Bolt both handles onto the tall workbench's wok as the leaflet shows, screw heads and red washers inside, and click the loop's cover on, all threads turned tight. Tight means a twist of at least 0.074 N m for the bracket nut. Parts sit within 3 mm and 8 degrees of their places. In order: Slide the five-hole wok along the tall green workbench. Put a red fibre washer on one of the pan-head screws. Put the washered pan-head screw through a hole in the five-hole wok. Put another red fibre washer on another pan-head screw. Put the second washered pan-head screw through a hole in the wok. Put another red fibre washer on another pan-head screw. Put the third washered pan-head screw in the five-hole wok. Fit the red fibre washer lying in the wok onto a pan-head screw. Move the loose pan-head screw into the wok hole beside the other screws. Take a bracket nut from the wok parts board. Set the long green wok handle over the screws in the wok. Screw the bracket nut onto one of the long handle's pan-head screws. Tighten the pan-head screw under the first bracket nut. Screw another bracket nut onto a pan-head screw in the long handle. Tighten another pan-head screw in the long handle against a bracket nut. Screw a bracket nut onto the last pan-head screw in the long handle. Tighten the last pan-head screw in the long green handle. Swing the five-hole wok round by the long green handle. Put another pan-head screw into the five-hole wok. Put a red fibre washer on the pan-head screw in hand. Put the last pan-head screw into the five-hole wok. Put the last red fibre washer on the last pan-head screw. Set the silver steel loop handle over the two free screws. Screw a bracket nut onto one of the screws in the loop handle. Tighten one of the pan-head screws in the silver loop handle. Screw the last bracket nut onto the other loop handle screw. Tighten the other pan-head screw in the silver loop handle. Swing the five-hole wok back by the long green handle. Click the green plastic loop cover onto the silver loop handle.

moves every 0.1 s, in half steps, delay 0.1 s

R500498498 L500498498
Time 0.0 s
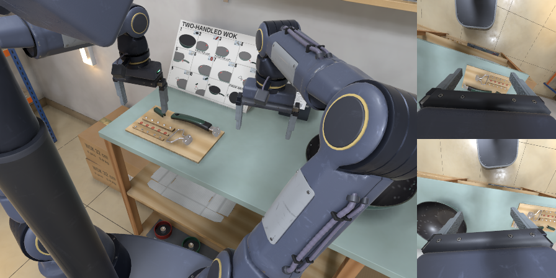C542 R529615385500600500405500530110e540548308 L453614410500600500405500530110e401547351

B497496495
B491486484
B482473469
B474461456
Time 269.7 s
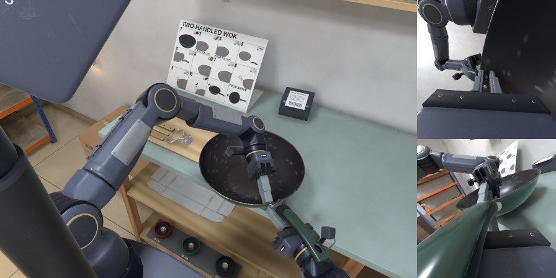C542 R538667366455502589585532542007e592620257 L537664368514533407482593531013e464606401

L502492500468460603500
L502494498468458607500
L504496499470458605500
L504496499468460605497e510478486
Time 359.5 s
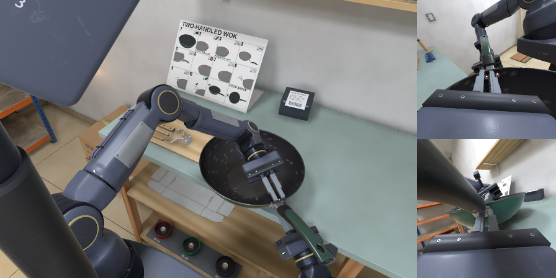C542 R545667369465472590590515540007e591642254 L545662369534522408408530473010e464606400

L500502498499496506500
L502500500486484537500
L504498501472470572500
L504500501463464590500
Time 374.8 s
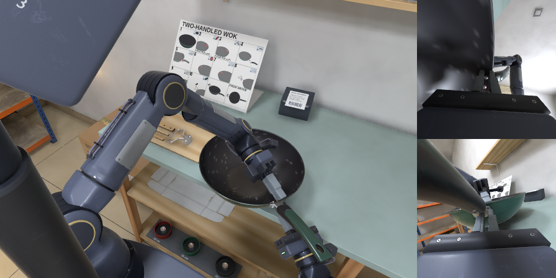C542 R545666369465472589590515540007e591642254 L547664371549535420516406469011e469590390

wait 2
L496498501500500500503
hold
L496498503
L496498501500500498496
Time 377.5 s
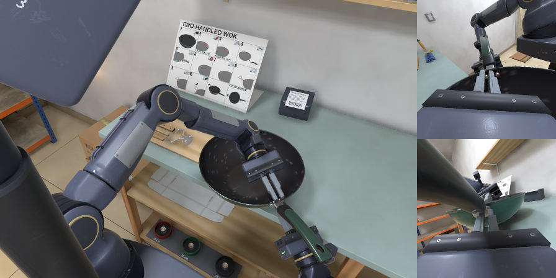C542 R545667369465472590590515540007e591643254 L545663370533522408408531474008e464606400

hold
hold
hold
L498498498497496507500
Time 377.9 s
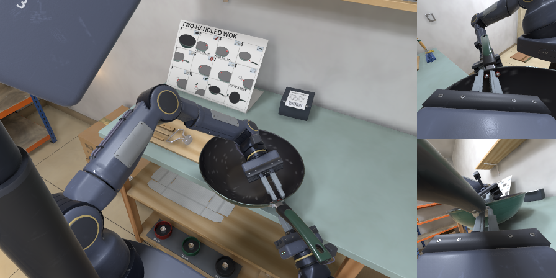C542 R545666369465472589590515540007e591642254 L545663370534522409409531474013e464606400

L500498498484484537500
L502498500472472570500
L504498501463466590500
L504500501460462595500
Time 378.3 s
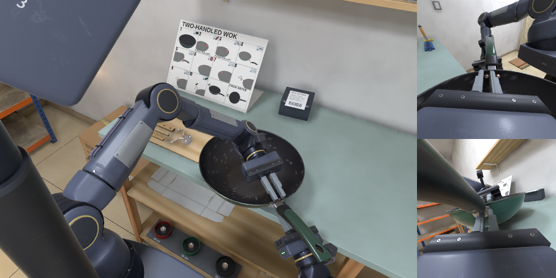C542 R545666369465472589590515540007e591642254 L545663370538522410407505463013e464604399

L502500502462462594500
L502502502460462597500
L502502502462462594500
L500504502462462592500
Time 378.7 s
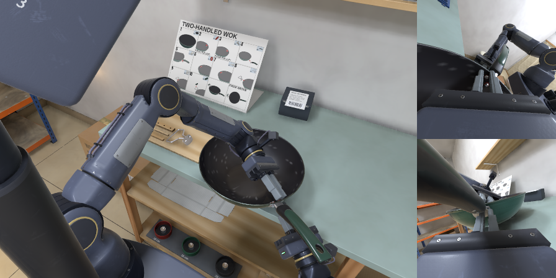C542 R545666369465472589590515540007e591642254 L547663371546525415440438450013e465597396

L498504502462462594500
L496504503465464586493
L496502501477478555500
L498500500492492522500
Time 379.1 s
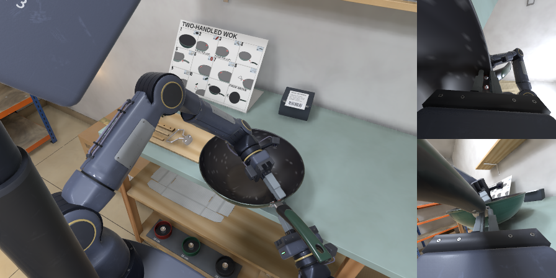C542 R545666369465472589590515540007e591642254 L547664371549533420505407464013e468590391

L498498500499498504500
hold
hold
L498498498503504493500
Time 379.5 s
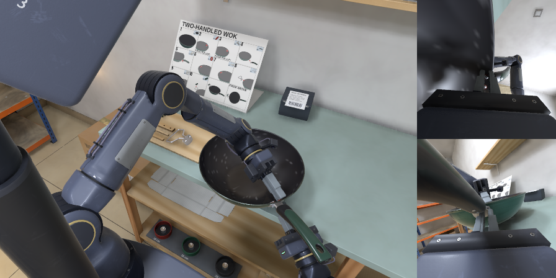C542 R545666369465472589590515540007e591642254 L547664371549535420516406468008e468590390

L497496496514516463500
L497494496528528428500
L497492496537536410500
L495492495538538406500
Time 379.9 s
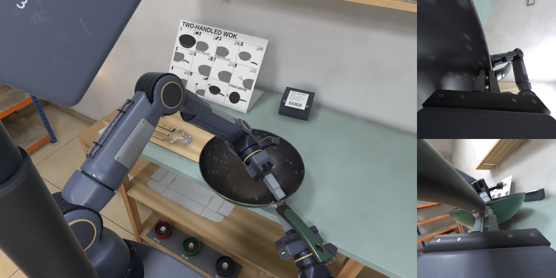C542 R545666369465472589590515540007e591642254 L547664371549531419489410459008e467592392

L495494495540538405500
L493496495540538405500e497534517
L493496497538538406500
L493498497538536406500
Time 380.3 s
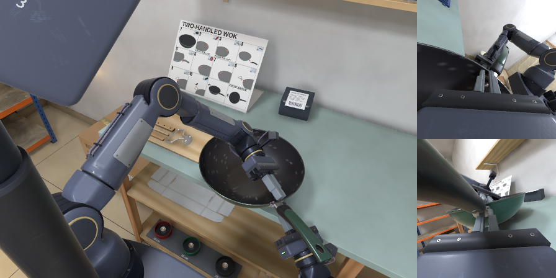C542 R545667369465472589590515540007e591643254 L546663370544524413428452450008e465599397

L493500497538536404500
L493500497537534410500
L496500499524522441500
L498500498510508478500
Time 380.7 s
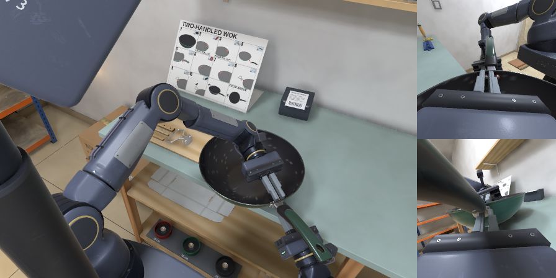C542 R545667369465472590591515540007e591643254 L545662370535521409407520469008e464605400

L498500500
hold
L498500500500498500505
hold
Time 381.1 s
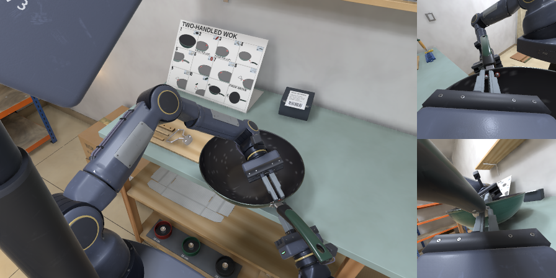C542 R545667369465472590591515540007e591643254 L545662370534522408408530474008e464606400

hold
L498500500502500500500
L498498498499498506500
L500496500486486537500
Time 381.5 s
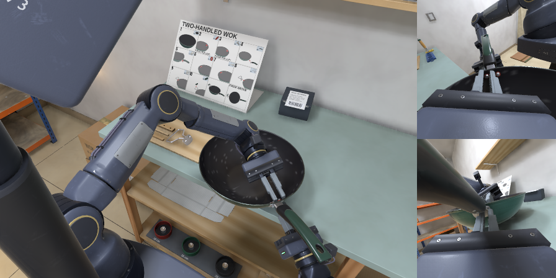C542 R545666369465472589590515540007e591643254 L545663370534522409409530473013e464606400

L504498499470472570500
L504498501463464590500
L502500502462462592500
L502500502462462592500
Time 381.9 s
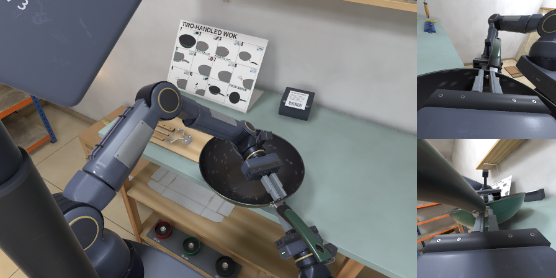C542 R545666369465472589590515540007e591643254 L546662370541522412414477454013e465602398

L502502502462462592500
L502502502460462595500
L500502502462462592500
L498504502462462594500
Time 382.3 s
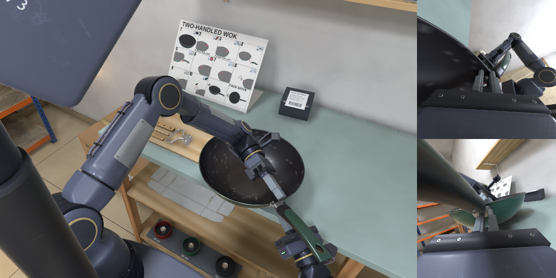C542 R545666369465472589590515540007e591643254 L547663371548527417462421452013e466595395

L498504502463464590493
L498502498475478555500
L498500500491492520500
hold
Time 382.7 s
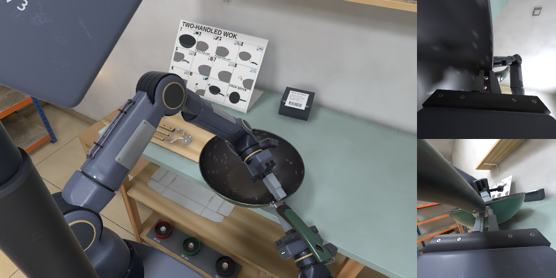C542 R545666369465472589590515540007e591643254 L547664371549534420515406469011e469590390

L498496498503502493500
L498496498516514463500
L497494496530528430500
L495492497537536410500
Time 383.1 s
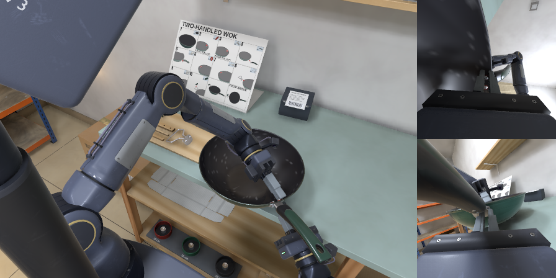C542 R545666369465472589590515540007e591643254 L547664371549532419498408462008e468591391

L493492495538538406500
L493494495540538405500
L493496497540538407500
L493498497538538408500
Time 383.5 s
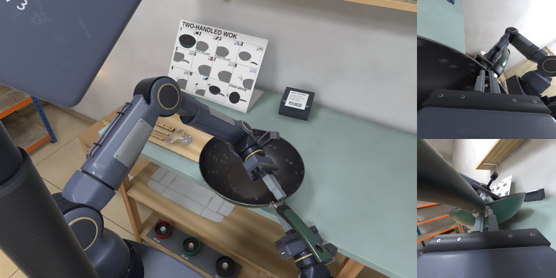C542 R545667369465472589590515540007e591643254 L547662370545524414434444449008e465597396

L493500497538538406500
L491502497540536403500
L494502499537534412500
L496502501524522443500
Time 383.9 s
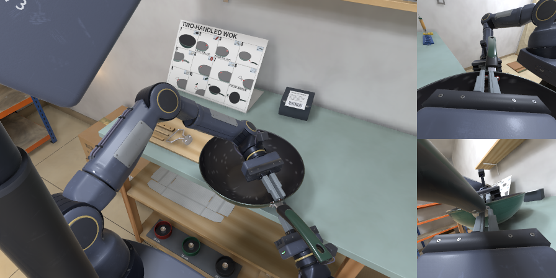C542 R545667369465472590591515540007e591643254 L545662370536521409407513466008e464604399

L498502500510508478500
hold
hold
L498498498500500500500
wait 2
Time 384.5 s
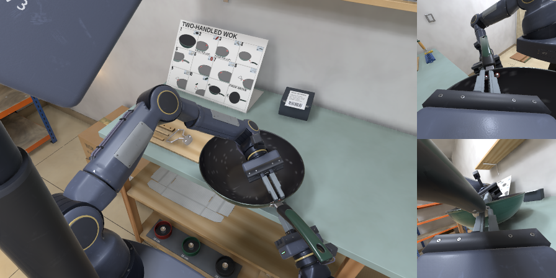C542 R545667369465472590591515540007e591643254 L545662370533522408408531474008e464606400

hold
L498498498500500500500
hold
hold
hold
L498498498500500500505
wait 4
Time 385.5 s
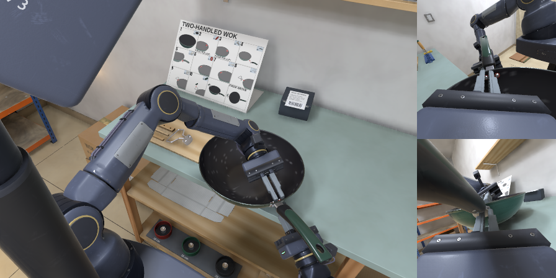C542 R545667369465472589590515540007e591643254 L545662370533522408408530475010e464606400

hold
hold
L500500500492488524500
L504502501478474559500
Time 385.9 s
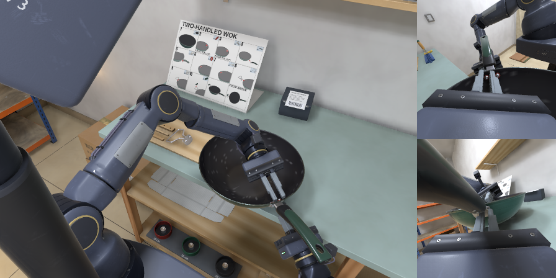C542 R545666369465472589590515540007e591643254 L545662370533522408408529474013e464606400

L507502503466464583500
L506500501462462592500
L504500501460462595500
L502500502460462595500
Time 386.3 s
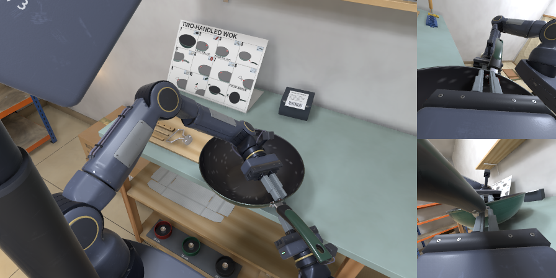C542 R545666369465472589590515540007e591642254 L546662370542522412418468452013e464602398

L502502502460462595500
L500504502462462594500
L500504502462462594500
L498504502462462594493
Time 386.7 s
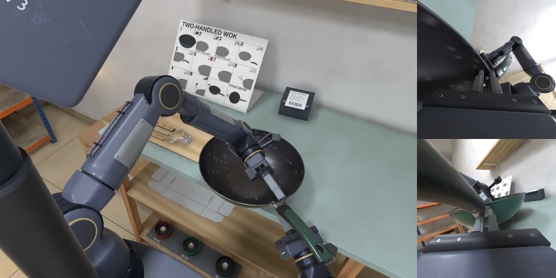C542 R545666369465472589590515540007e591643254 L547663371548529417472416454013e466595394

L498502500470470572500
L496500501486484537500
L498498498
hold
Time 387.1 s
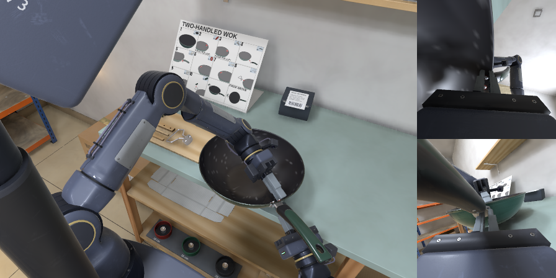C542 R545666369465472589590515540007e591643254 L547664371549535420516406469008e468590390

L498496498510510476500
L497494496524526441500
L497494496533536415500
L495494497538538406500
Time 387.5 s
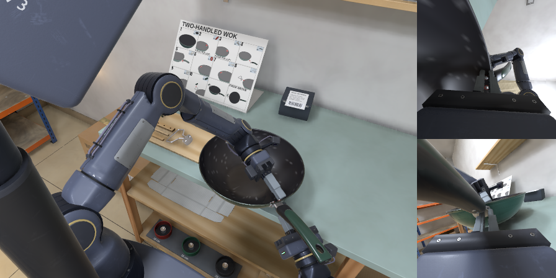C542 R545666369465472589590515540007e591643254 L547663371548531418487410458008e467591392

L493494495538536406500
L493496495538536406500
L493498497540538405500
L491500497540538405500
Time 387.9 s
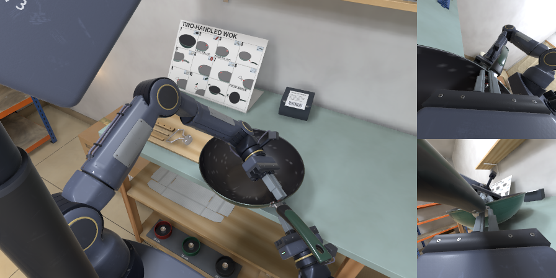C542 R545667369465472589590515540007e591642254 L547662370544523413427453451008e464598397

L491502497540536405500
L492504499540536407500
L496504499530526430500
L498502500516512465500
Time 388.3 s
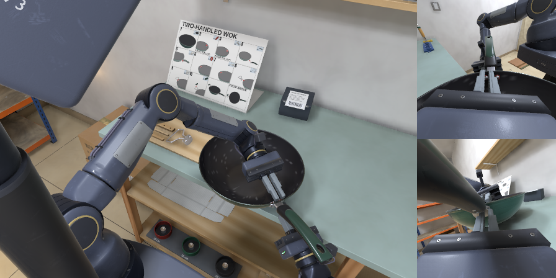C542 R545667369465472590591515540007e591643254 L545662370535522409407522470008e464605400

hold
hold
L498498498500500500500
hold
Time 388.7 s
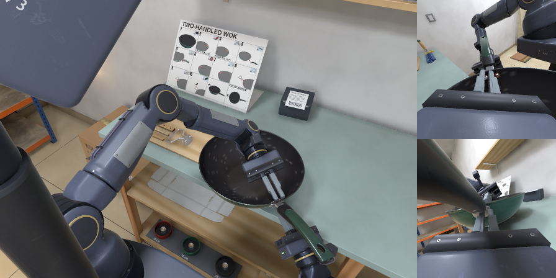C542 R545667369466472590591515539007e591643254 L545662369534522408409531474008e464606400

hold
hold
L498498498500500500500
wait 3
L498498498500500500505
hold
hold
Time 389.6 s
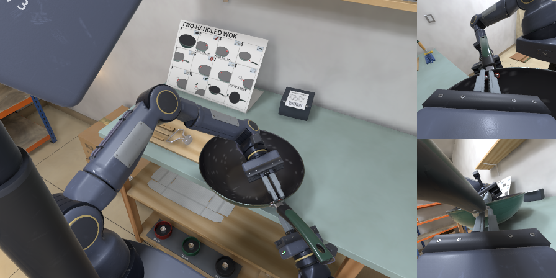C542 R545666369465472589590515540007e591643254 L545662369533522408408531475008e464606400

hold
L498500500500498500500
L500500502491486528500
L505502503475472563500
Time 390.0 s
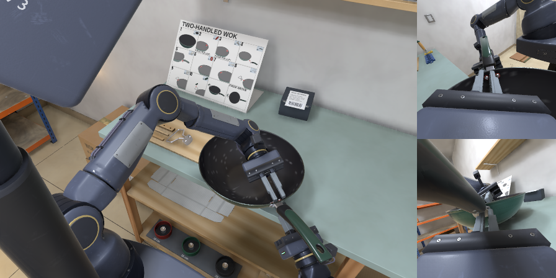C542 R545666369465472589590515540007e591643254 L545662369533522408408531474013e464606400

L507502503465464588500
L505502503462462594500
L504500501462464592500
L502502502460462595500
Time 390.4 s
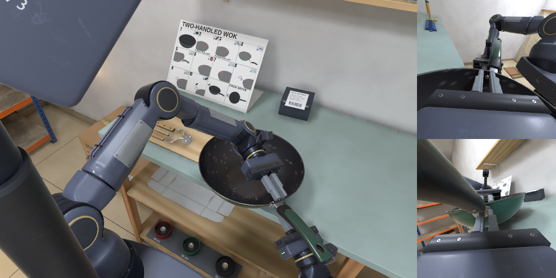C542 R545666369465472589590515540007e591643254 L546662370541523412415475454013e464602399

L502502502462462592500
L500502502462462592500
L500502500462462592500
L498504500462462592493
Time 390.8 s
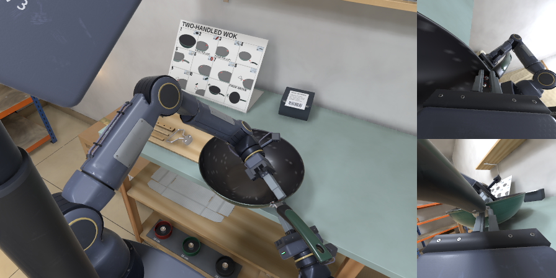C542 R545666369465472589590515540007e591643254 L547663371548528417466419453013e466595395

L496502501473474566500
L496500501488488533500
hold
L498498500
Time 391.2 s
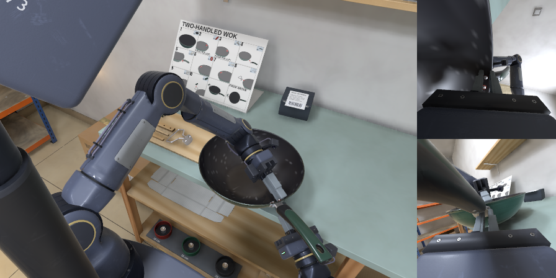C542 R545666369465472589590515540007e591643254 L547664371549535420515406468011e468590390

L498498498500500498500
hold
L498496498509510472500
L498494498525526437500
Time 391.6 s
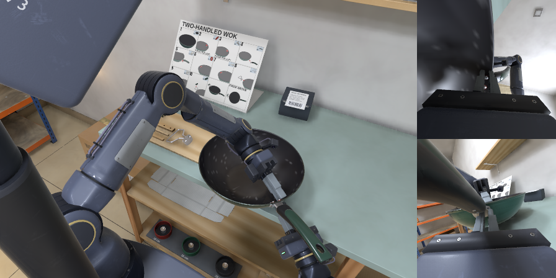C542 R545666369465472589590515540007e591643254 L547664371549535420516406468008e468590390

L497492496535534414500
L497492496540538405500
L495494495540538403500
L493496497538536406500
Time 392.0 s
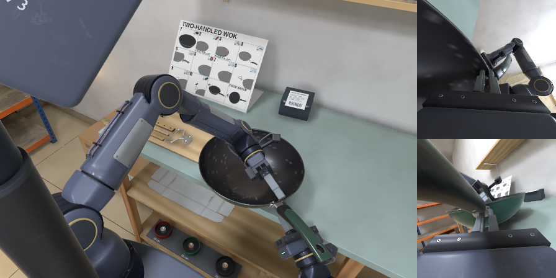C542 R545667369465472589590515540007e591643254 L547663371547528416460422452008e465595395

L493496497538536406500
L493498497540538405500
L493500497540538405500
L493502497538536408500
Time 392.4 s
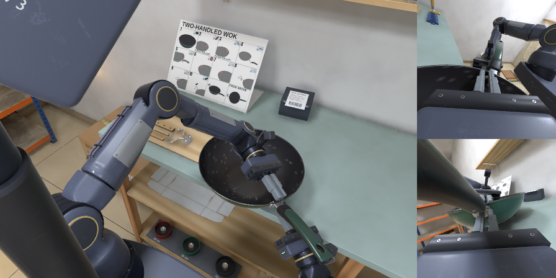C542 R545667369465472590591515540007e591643254 L546662370540522411413480456008e464602399

L496502499528524432500
L498502500515510469500
hold
hold
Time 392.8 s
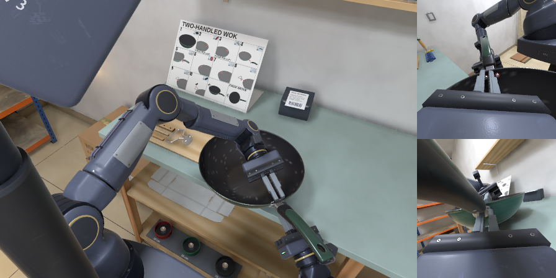C542 R545667369466472590591515539007e591643254 L545662370534522408408530474008e463606400

hold
L498498498500500500500
hold
hold
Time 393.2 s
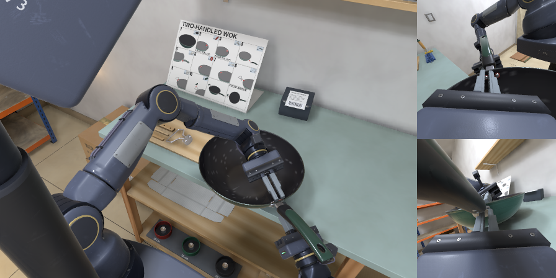C542 R545667369466472590591515540007e591643254 L545662370533522408408531474008e463606400

hold
L498498498500500500500
hold
hold
hold
L498498498500500500505
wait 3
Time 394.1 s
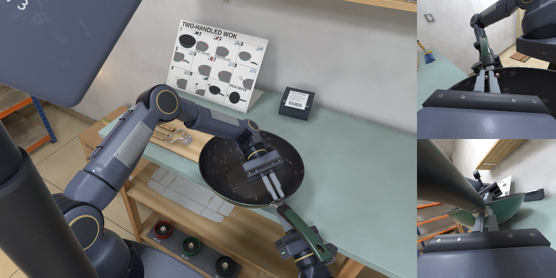C542 R545666369465472589590515540007e591643254 L545662369533522408408531475013e464606400

L498500498500498502500
L500500502489486528500
L505500503475472563500
L505500503465464586500
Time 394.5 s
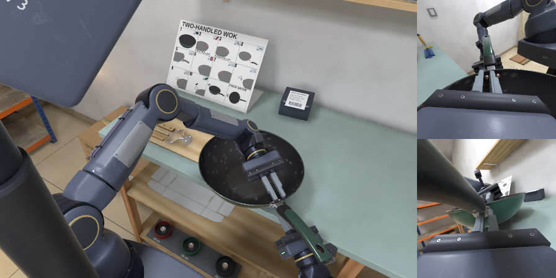C542 R545666369465472589590515540007e591643254 L545662370536522409407517468013e463606400

L505500503462462592500
L505500503460462595500
L502502502460462595500
L500502502462462592500
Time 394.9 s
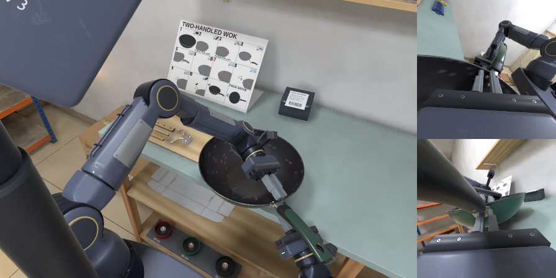C542 R545666369465472589590515540007e591642254 L547663371544524414430450450013e464600398

L500504502462462594497
L500504502462462594500
L498504502462464592500
L496502501473474566500
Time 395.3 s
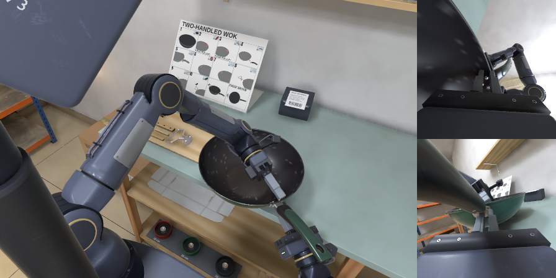C542 R545666369465472589590515540007e591643254 L547664371549532419492409460013e466593393

L498500500487486531500
L498498498
L498498498500500500500
hold
